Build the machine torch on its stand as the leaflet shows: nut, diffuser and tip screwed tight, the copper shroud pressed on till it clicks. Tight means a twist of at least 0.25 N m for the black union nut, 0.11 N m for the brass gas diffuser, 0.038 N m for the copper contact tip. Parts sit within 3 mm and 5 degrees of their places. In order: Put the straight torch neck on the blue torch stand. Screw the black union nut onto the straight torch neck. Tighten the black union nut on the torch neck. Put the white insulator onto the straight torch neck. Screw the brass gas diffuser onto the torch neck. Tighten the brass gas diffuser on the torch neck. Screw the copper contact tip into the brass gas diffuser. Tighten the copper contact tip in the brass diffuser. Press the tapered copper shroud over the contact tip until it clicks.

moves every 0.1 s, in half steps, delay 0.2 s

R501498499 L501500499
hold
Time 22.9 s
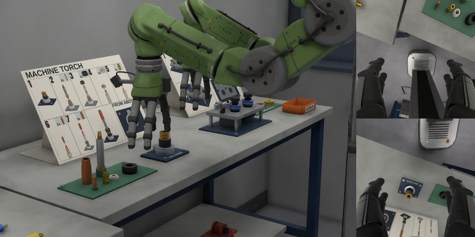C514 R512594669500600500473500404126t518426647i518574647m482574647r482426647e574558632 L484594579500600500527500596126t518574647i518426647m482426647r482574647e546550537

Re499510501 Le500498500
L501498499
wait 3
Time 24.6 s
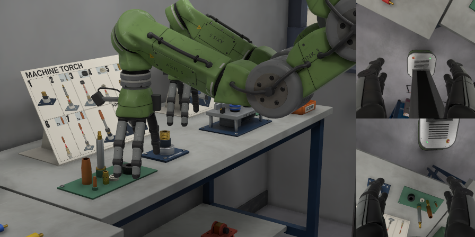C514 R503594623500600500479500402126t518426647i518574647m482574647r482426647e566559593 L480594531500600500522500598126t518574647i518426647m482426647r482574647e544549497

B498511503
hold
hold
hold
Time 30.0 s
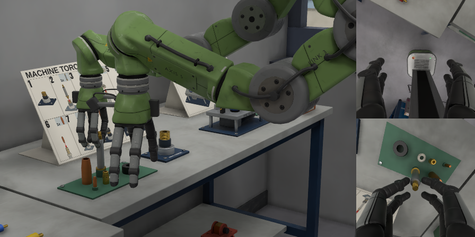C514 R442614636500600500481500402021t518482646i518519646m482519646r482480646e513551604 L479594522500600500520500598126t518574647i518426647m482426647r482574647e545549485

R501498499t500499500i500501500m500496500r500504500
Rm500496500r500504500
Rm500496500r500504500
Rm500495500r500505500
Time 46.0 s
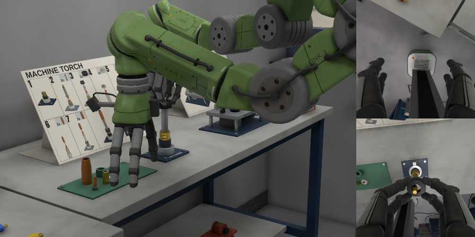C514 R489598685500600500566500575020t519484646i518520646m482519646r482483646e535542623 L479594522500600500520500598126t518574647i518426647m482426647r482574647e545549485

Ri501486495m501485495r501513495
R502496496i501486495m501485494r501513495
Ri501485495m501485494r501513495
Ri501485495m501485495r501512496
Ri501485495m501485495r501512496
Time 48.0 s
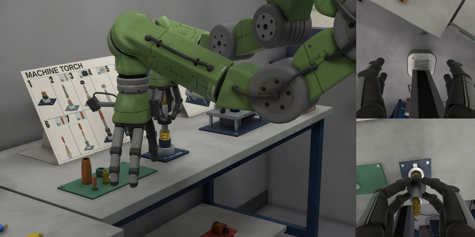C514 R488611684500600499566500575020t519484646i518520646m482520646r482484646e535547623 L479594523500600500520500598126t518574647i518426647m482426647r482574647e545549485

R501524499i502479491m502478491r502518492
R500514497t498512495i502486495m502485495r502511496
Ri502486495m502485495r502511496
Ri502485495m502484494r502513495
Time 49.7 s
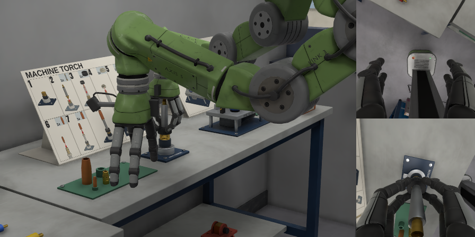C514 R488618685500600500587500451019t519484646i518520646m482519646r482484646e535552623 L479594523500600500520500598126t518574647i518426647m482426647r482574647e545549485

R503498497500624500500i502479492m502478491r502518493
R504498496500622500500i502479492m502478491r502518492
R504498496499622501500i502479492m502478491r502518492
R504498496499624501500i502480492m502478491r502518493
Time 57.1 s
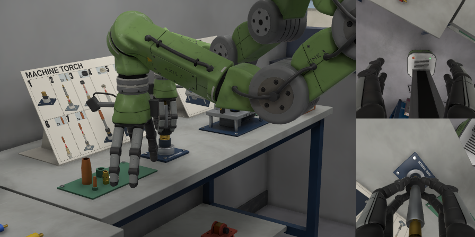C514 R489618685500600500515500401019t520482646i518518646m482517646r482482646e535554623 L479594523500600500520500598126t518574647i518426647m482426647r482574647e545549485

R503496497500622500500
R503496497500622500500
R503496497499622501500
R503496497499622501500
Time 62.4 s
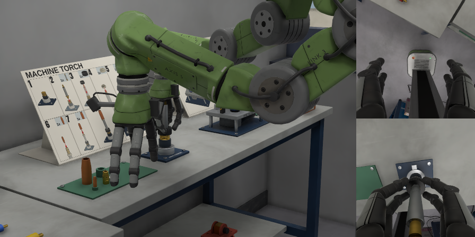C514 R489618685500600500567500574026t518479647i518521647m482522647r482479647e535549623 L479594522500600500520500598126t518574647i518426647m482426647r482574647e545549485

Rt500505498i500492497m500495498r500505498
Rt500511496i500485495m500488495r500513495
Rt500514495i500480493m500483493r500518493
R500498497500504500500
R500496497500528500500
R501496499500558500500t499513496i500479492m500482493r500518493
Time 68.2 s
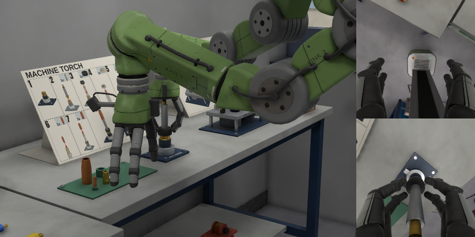C514 R489618685500600500599500516036t518474646i518526646m482527647r482473647e535551623 L479594522500600500520500598126t518574647i518426647m482426647r482574647e545549485

R503498497500396500500
R501498499500414500500
R501498499500448500500
hold
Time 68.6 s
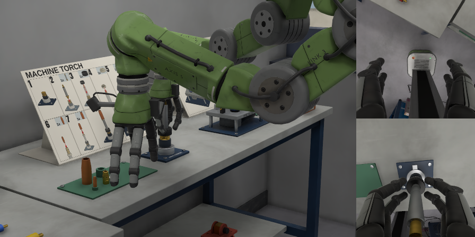C514 R489618685500600500558500582036t518474646i518526646m482527647r482473647e535550623 L479594522500600500520500598126t518574647i518426647m482426647r482574647e545549485

hold
hold
Rt500505501i500496501m500494500r500506500
Rt500505501
Rt500505500i500495500m500494500r500506500
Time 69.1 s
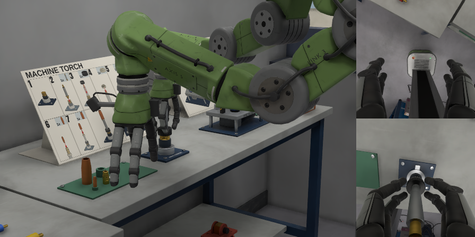C514 R489618685500600500544500590036t518474646i518526646m482526647r482474647e535549623 L479594523500600500520500598126t518574647i518426647m482426647r482574647e545549485

Rt500507500i500494500m500494500r500506500
Ri500494500m500494500r500506500
Rt500501499i500498499m500499499r500501499
Rt500507496i500491496m500490496r500510496
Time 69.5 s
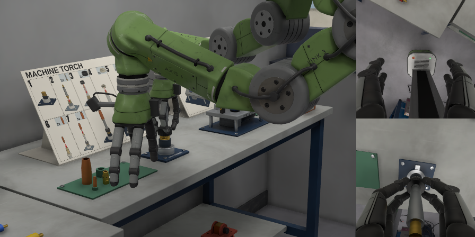C514 R489618685500600500544500590025t518480648i518521647m482520647r482480647e535549623 L479594522500600500520500598126t518574647i518426647m482426647r482574647e545549485

Rt500513494i500482493m500481492r500518492
Rt500518492i500476490m500475489r500524489
Rt500517493m500476490r500523490
R502496496501514501500t499516494i500478491
R502496496501540501500
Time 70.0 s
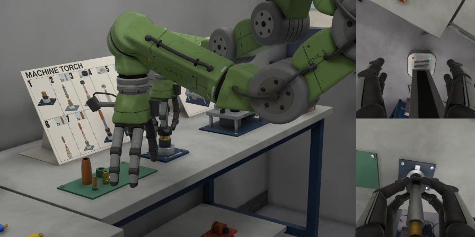C514 R489618685500600500544500590019t519483646i518518646m482518646r482483646e535549623 L479594523500600500520500598126t518574647i518426647m482426647r482574647e545549485

R501496499500568500500
R501496499500590500500
R503496497500604500500
R503496497500608500500
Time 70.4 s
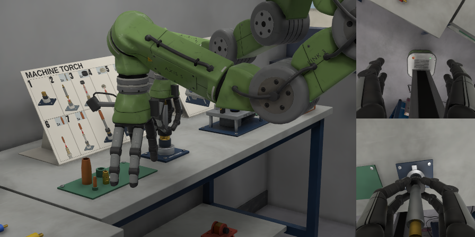C514 R489618685500600500572500569019t519483646i518518646m482518646r482483646e535550623 L479594523500600500520500598126t518574647i518426647m482426647r482574647e545549485

R503496497500608500500
R502496496500608500500
R502496496500608500500
R502496496500608500500
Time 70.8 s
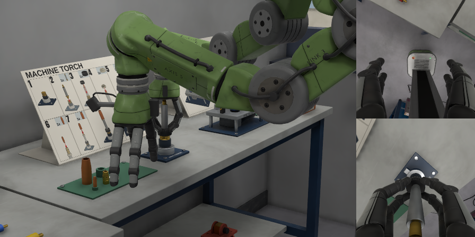C514 R489618685500600500600500509019t519483646i518518646m482518646r482483646e535552623 L479594523500600500520500598126t518574647i518426647m482426647r482574647e545549485

R503496497500608500500
R503496497500608500500
R503496497500608500500
R502496496500608500500
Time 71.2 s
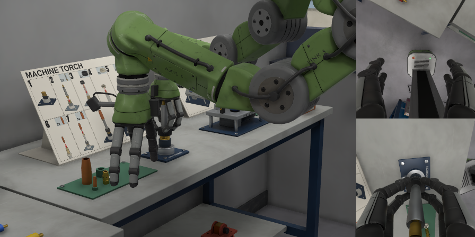C514 R489618685500600500570500429019t519483646i518518646m482518646r482483646e535553622 L479594523500600500520500598126t518574647i518426647m482426647r482574647e545549485

R502496496500608500500
R502496496500610500500
R503496497499608501500
R503496497499608501500
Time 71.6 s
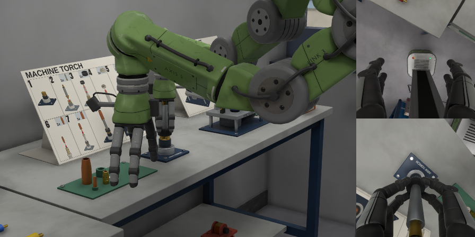C514 R489618685500600501500501400019t519483646i518518646m482518646r482483646e535554622 L479594523500600500520500598126t518574647i518426647m482426647r482574647e545549485

R502496496500608500500
R502496496500610500500
R502496496500608500500
R502496496499608501500i501479491m501478491r501522491
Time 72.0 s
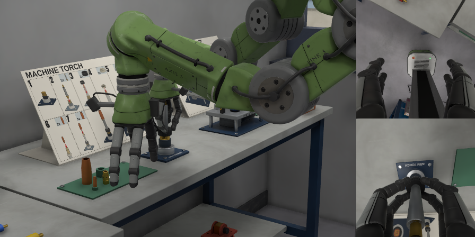C514 R489618685500600500429500429019t519483646i518518646m482518646r482482646e535555622 L479594523500600500520500598126t518574647i518426647m482426647r482574647e545549485

R502496496499608501500i501479491m501478491r501522491
R502496496500608500500i501479491m501478491r501522491
R502496496500602500500i501479491m501477491r501522491
R502496496500592500500i501478491m501477490r501522491
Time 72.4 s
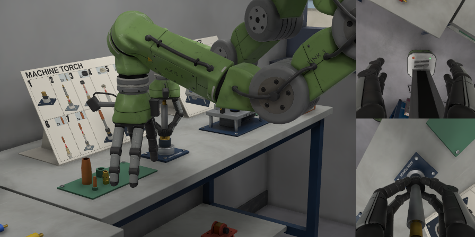C514 R489618685500600500401500490019t519483646i518518646m482518646r482483646e535556623 L479594523500600500520500598126t518574647i518426647m482426647r482574647e545549485

R502496496500578500500i501479491m501477490r501522490
R502496496500562500500i501478491m501477490r501522491
R500496497501540501500i502478491m502477490r502522491
R500496497501518501500i502478491m502477490r502522491
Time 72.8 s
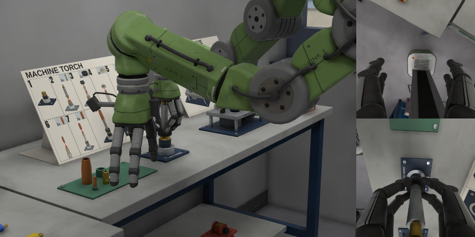C514 R489618685500600500418500558019t519483646i518518646m482518646r482483646e535557623 L479594523500600500520500598126t518574647i518426647m482426647r482574647e545549485

Ri502479491m502477490r502522491
Ri502479491m502477490r502522490
Ri502479491m502477490r502522490
R502496496500514500500i502479491m502477490r502522490
R502496496500538500500i502479491m502477490r502522490
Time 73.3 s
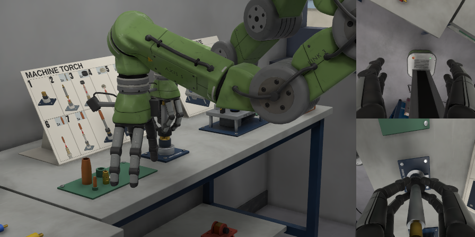C514 R489618685500600500426500567019t519483646i518518646m482518646r482483646e535557622 L479594523500600500520500598126t518574647i518426647m482426647r482574647e545549485

R500496497500556500500i502479491m502477490r502522491
R500496497500562500500i502479491m502477490r502522491
R500496497501550501500i502479491m502477490r502522491
R500496497501528501500i502479491m502476490r502521491
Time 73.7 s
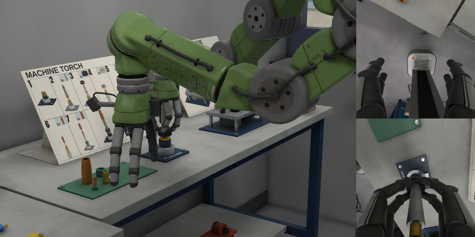C514 R489618685500600500442500581019t519483646i518518646m482518647r482483646e535557623 L479594523500600500520500598126t518574647i518426647m482426647r482574647e545549485

Ri502479491m502476490r502522490
R503496497500506500500t498515494i502479491m502476489r502522490
Ri502479491m502476490r502522490
Rt498514494i502479491m502476490r502523490
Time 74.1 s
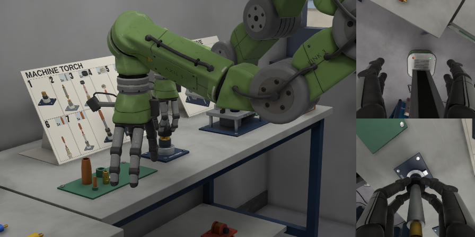C514 R489618685500600500460500592018t519483646i518518646m482519647r482483647e535557623 L479594523500600500520500598126t518574647i518426647m482426647r482574647e545549485

R503496497500510500500i502480491m502475489r502523489
R503496497500520500500i502480491m502475489r502524489
R503496497500528500500i502481491m502475489r502524489
R504498499500532500500t499512495i502481492m502474489r502524490
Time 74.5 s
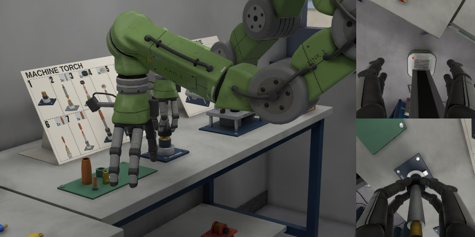C514 R488618684500600500462500593016t519485646i518517646m482520647r482482647e535557623 L479594522500600500520500598126t518574647i518426647m482426647r482574647e545549485

R503498497500526500500i502482492m502475489r502523490
R503504497t500511495i500481492r500523490
hold
hold
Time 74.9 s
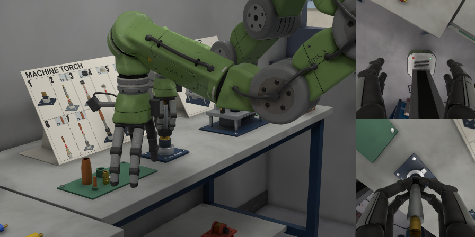C514 R489617685499600500480500598013t518487645i518516645m482517646r482483646e535557623 L480594522500600500520500598126t518574647i518426647m482426647r482574647e545549485

R501498499500500500500
hold
hold
hold
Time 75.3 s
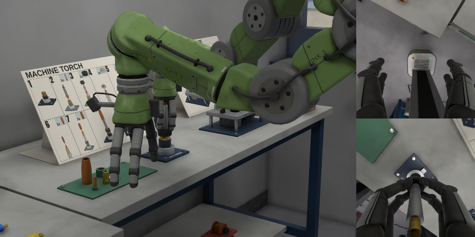C514 R489617685500600500480500598012t519487645i518516645m482517646r482482646e535557623 L479594522500600500520500598126t518574647i518426647m482426647r482574647e544549485

R501498499500500500500
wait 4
Rt499508496i500484493m500482492r500520491
Rt499499499i500495497m500493497r500508496
Rt499489501i500507500m500506500r500495499
Rt499487502i500511501m500510501r500492500
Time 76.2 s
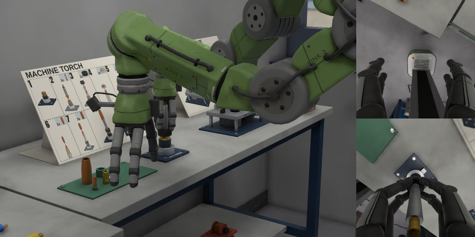C514 R489617685500600499480500598013t519487645i518516645m482517646r482482647e535557623 L479594522500600500520500598126t518574647i518426647m482426647r482574647e545549485

R502498496t500487503i500512502m500512502r500491501
Rt500495501i500507501m500507501
Rm500502500r500498500
hold
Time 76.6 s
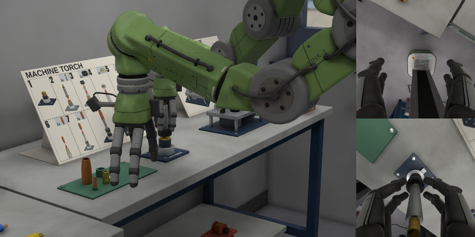C514 R489617685500600500480500598036t518473647i518526646m482526647r482474646e535557623 L479594523500600500520500598126t518574647i518426647m482426647r482574647e545549485

hold
R502502496500488500500i500499500
R503506494501470499500
R503506494501448499500
R503502497500430500500
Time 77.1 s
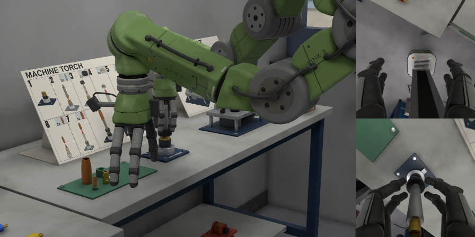C514 R489618685500600500474500597037t518473647i518527646m482527647r482474646e535557623 L479594523500600500520500598126t518574647i518426647m482426647r482574647e545549485

R503502497500420500500
R503502497500420500500
R502502496500434500500
R503502497500454500500
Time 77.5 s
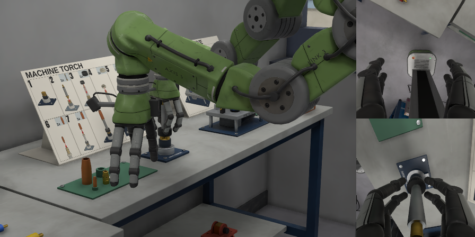C514 R489618684500600500431500572037t518473647i518526646m482527647r482474646e535557623 L479594522500600500520500598126t518574647i518426647m482426647r482574647e545549485

R501502499500476500500
hold
hold
hold
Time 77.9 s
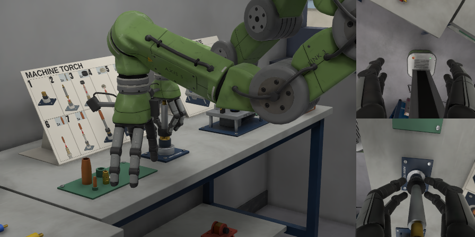C514 R489618684500600500413500549037t518473647i518526646m482527647r482474646e535557623 L479594522500600500520500598126t518574647i518426647m482426647r482574647e544549485

Rt500505500i500496500m500495500r500504500
hold
Rt500505500i500496500m500495500r500504500
Rt500505500i500496500m500495500r500504500
R502502496t500505500i500496500m500499500r500504500
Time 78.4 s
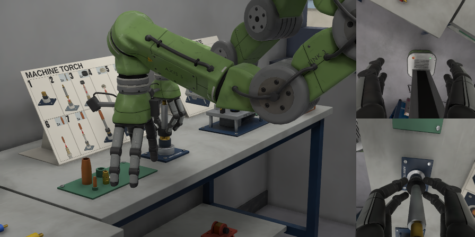C514 R489618684500600500413500549029t518478647i518523646m482523647r482477646e535557623 L479594522500600500520500598126t518574647i518426647m482426647r482574647e544549485

Rt500505500i500496500m500501500r500504500
Rt500499500i500501500r500501500
Rt500506498i500490497m500487496r500509497
Rt500514494i500479492m500476491r500519492
Rt500520491i500472487m500470487r500527488
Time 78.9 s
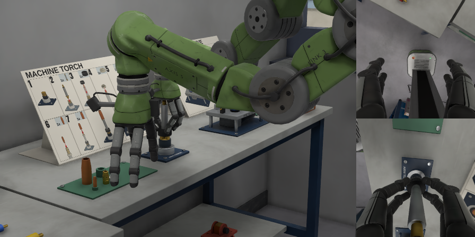C514 R489618684500600500413500549024t518481647i518521647m482523647r482480647e535557622 L479594522500600500520500598126t518574647i518426647m482426647r482574647e544549485

R503502497500512500500t500518492i500474488
R503502497500530500500
R502502496500546500500t499516493
R502502496499556501500r500524489
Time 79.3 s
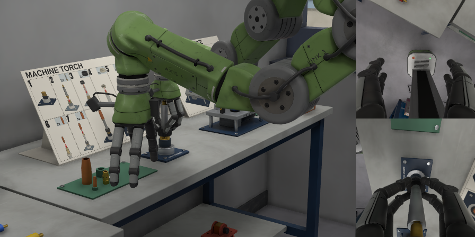C514 R489619684500600500414500551017t519485645i518518646m482519646r482483645e535557622 L479594523500600500520500598126t518574647i518426647m482426647r482574647e544549485

R503502497499556501500m500473488
R504502499499552499500
R506502497500538497500t499512494i500479490
R507502499501522499500
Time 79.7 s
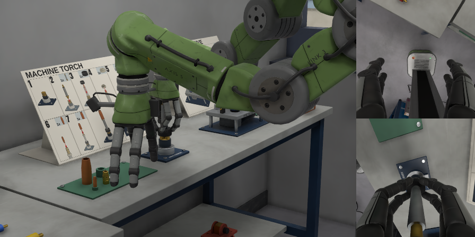C514 R488618684499600500438500579008t520489644i518514645m482522646r482481646e535557622 L479594522500600500520500598126t518574647i518426647m482426647r482574647e545549485

hold
hold
Rt499505498m500474490r500524491
Rt499497503i500492497m500480494r500518495
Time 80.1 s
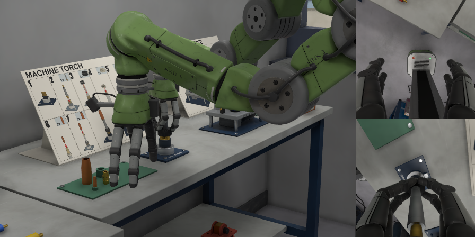C514 R488618684499600500448500585001t520494641i518512645m482522647r482479646e535557622 L479594522500600500520500598126t518574647i518426647m482426647r482574647e545549485

R510504499t499474510i500517506m500505504r500493504
R510504499t499452510i500539508m500529504r500467504
Rt499442503i500553504m500542501r500457501
Ri500541497m500540496r500458496
Rt500479496i500528494m500527495r500474495
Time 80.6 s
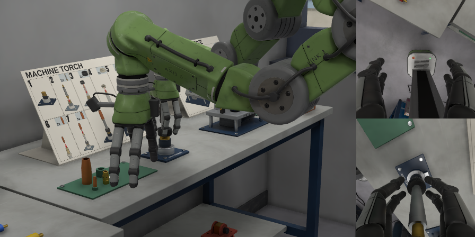C514 R489618684500600500449500586062t519458652i518537653m482538652r482460652e536557622 L479594522500600500520500598126t518574647i518426647m482426647r482574647e545549485

Rt500492497
Rt500495498
Rt500496498
Rt500497499
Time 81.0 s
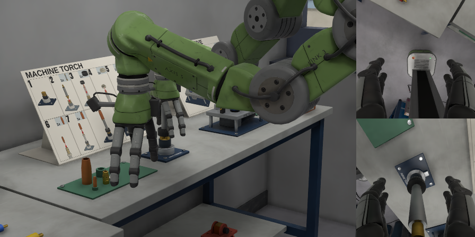C514 R489618684500600501449499586126t518428647i518572647m482573647r482427647e535557622 L479594522500600500520500598126t518574647i518426647m482426647r482574647e544549485

R500496494t500510500i500496500m500495500r500505500
R495486488499498499500t500514501i500490500m500490500r500511500
R486480472500484500500t500512500i500489499m500489499r500511499
R474480448500456500500t500507500i500490499m500490499r500510499
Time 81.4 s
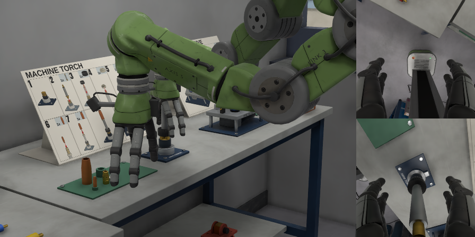C514 R489618684500600500449500586123t518432647i518571647m482570647r482430647e536557622 L479594523500600500520500598126t518574647i518426647m482426647r482574647e544549485

R468492426500426500500t500505499i500490499m500490499r500510499
R465502413500402500500t500505500i500488500m500488500r500512500
R465512410499388499500t500505500i500488500m500488500r500512500
R466520415499382499500t500506500i500487497m500487497r500512497
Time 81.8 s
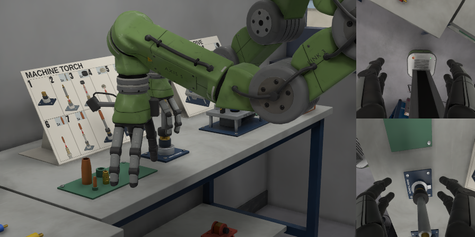C514 R483616672500600501420500560097t518443647i518556646m482556646r482444646e535560616 L479594523500600500520500598126t518574647i518426647m482426647r482574647e545549485

R466524420499380499500t500507500i500488492m500488492r500512492
R466526423500380500500t500508500i500487486m500487486r500513486
R465528426499378501500t500509497i500488487m500488487r500512487
R465530429499380501500t500509493i500490492m500490492r500510492
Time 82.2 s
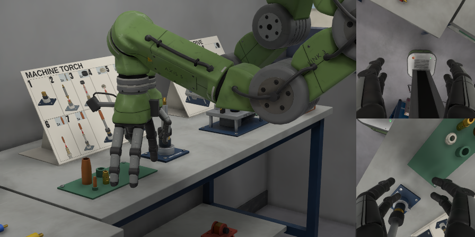C514 R476620655501600501402501479072t518451647i518539641m482539641r482461641e535563607 L479594522500600500520500598126t518574647i518426647m482426647r482574647e545549485

R462532434500380500500t500509490i500497497m500497497r500503497
R459532440500382500500t500512487i500497499m500497499r500503499
R460534444500388500500t500511491i500498500m500498500r500502500
R463532450499402501500t500507498i500498500m500498500r500502500
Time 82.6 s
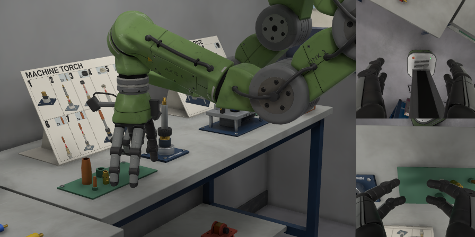C514 R469626642500600501444501417051t518462640i518529631m482528631r482471631e534564601 L479594522500600500520500598126t518574647i518426647m482426647r482574647e545549485

R468528459499426501500t500499504i500492498m500492498r500508498
R476524468500456500500t500495501i500499500m500499500r500501500
R486516478501480501500t500500497m500501501
R496508490t500503496i500503501r500497501
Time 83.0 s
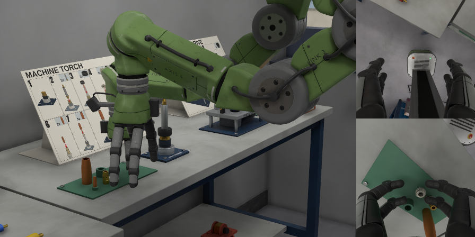C514 R460634631501600500516500401038t518470635i518524630m482523630r482476630e530563598 L479594522500600500520500598126t518574647i518426647m482426647r482574647e545549485

R500500497
Rt500503499m500501500
hold
hold
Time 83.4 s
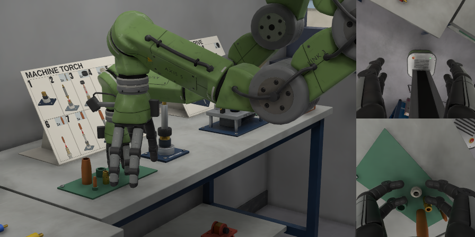C514 R459636629500600501521501402038t518471631i518526630m482526631r482474630e529563597 L479594522500600500520500598126t518574647i518426647m482426647r482574647e545549485

hold
R501498501
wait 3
R506508497499498501500
R509516498497496500500
